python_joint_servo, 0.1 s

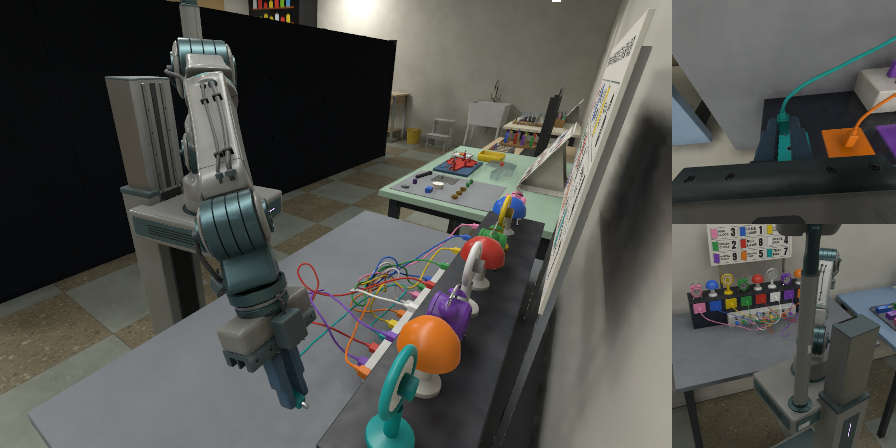R joints 46 51 0 70 17 42 -44, 580 -480 149, 36 -9 -93, 23 97 0, 12. Torso joints 544. Camera 729 -751 526, -32 85 -42, 93 37 4
arm.servo_j([0.808, 0.884, 0.000, 1.230, 0.305, 0.730, -0.774])
arm.gripper.move(0.012)
torso.move(0.544)

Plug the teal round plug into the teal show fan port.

arm.servo_j([0.789, 0.946, -0.001, 1.127, 0.298, 0.761, -0.761])
arm.gripper.move(0.000)
